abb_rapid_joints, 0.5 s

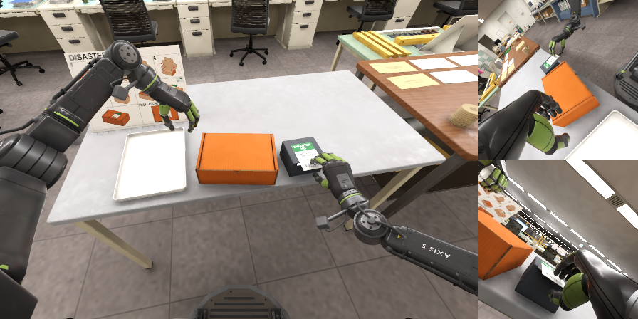R joints 11 65 -51 118 -57 -39 112, 482 -242 858, 73 15 -67, 65 14 75, 28, tips 15 25 124, 21 68 126, 4 68 126, -13 69 122, -28 71 109. L joints 74 31 -57 62 96 -89 -63, 571 179 953, 1 5 -100, -1 100 5, 40, tips 15 -19 124, 21 -74 126, 4 -74 125, -13 -74 122, -28 -77 109. Torso joints 399. Base. Head 0 50. Camera 100 -1 1363, 64 0 -77, 0 -100 0
T_ROB_R: MoveAbsJ [11.5,64.6,-51.4,118.3,-56.8,-38.8,112.1], vmax, fine, tool0;
T_ROB_R: g_MoveTo 27.7;
T_ROB_R: Set_thumb [14.6,25.5,124.5];
T_ROB_R: Set_index [20.9,68.2,125.5];
T_ROB_R: Set_middle [4.0,68.3,125.7];
T_ROB_R: Set_ring [-12.7,68.6,121.8];
T_ROB_R: Set_little [-27.6,70.7,109.5];
T_ROB_L: MoveAbsJ [74.1,31.4,-57.0,61.6,96.5,-88.6,-62.8], vmax, fine, tool0;
T_ROB_L: g_MoveTo 40.0;
T_ROB_L: Set_thumb [15.0,-19.2,124.3];
T_ROB_L: Set_index [20.9,-74.1,125.6];
T_ROB_L: Set_middle [4.4,-74.2,125.0];
T_ROB_L: Set_ring [-12.7,-74.4,121.8];
T_ROB_L: Set_little [-27.8,-76.8,109.1];
Set_torso [398.9];
Set_base [0.0,0.0,0.0];
Set_head [0.0,50.1];

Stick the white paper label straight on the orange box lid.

T_ROB_R: MoveAbsJ [12.1,64.0,-51.3,117.7,-56.1,-38.4,111.4], vmax, fine, tool0;
T_ROB_R: g_MoveTo 27.5;
T_ROB_R: Set_thumb [14.6,25.7,124.6];
T_ROB_R: Set_index [20.9,68.3,125.6];
T_ROB_R: Set_middle [4.0,68.0,125.1];
T_ROB_R: Set_little [-27.6,70.6,109.5];
T_ROB_L: MoveAbsJ [74.1,31.5,-57.0,61.8,96.5,-88.6,-62.7], vmax, fine, tool0;
T_ROB_L: g_MoveTo 40.1;
T_ROB_L: Set_thumb [15.0,-19.1,124.3];
T_ROB_L: Set_index [20.8,-74.2,125.6];
T_ROB_L: Set_middle [4.4,-74.3,124.9];
T_ROB_L: Set_ring [-12.7,-73.8,121.7];
T_ROB_L: Set_little [-27.6,-76.5,108.9];
Set_head [0.1,50.0];
